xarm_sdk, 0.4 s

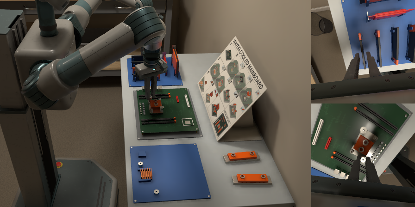R 447 37 920, 0 1 -100, -88 -48 0, 16. L 403 425 923, 0 0 -100, 11 -99 0, 23. Base. Camera 444 -1229 1863, 2 79 -61, 100 0 4
right.set_servo_cartesian([447.4, 37.0, 919.9, -179.9, 0.3, -61.5])
right.set_gripper_position(105)
left.set_servo_cartesian([403.4, 425.0, 922.5, 180.0, 0.2, 6.0])
left.set_gripper_position(152)
base.move(0.0, 0.0, 0.0)

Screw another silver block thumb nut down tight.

right.set_servo_cartesian([447.4, 36.2, 919.9, -179.9, 0.2, -9.2])
right.set_gripper_position(205)
left.set_servo_cartesian([403.3, 424.7, 922.6, 180.0, 0.2, 6.0])
